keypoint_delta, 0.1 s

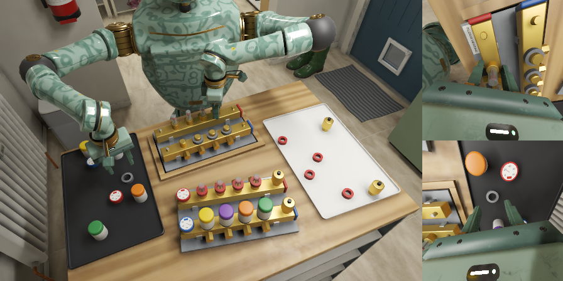R -297 683 471, 0 100 1, -86 0 -51, 52. L -10 691 694, 0 100 -1, -11 -1 -99, 38. Base. Camera 767, -3 78 63, 100 4 0

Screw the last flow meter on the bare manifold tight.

R500500500 L501499499528501505469501496 B500500500
